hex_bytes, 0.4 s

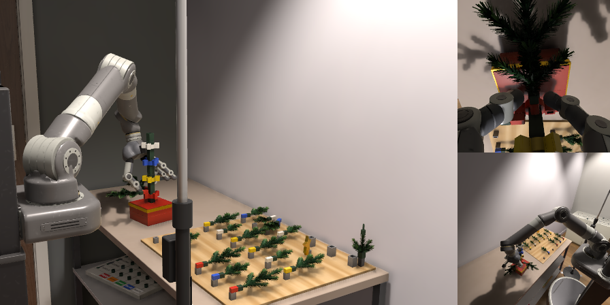R -317 553 1967, 23 95 -20, 80 -7 59, 25, tips 0 -25 175, 30 118 163, 0 23 178, -30 117 163. Base. Camera 1436, 0 21 98, 100 -1 0

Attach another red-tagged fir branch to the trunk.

8238085DC800800800D4E8007ED80D80082D7DA80080080080081B7E9800800800
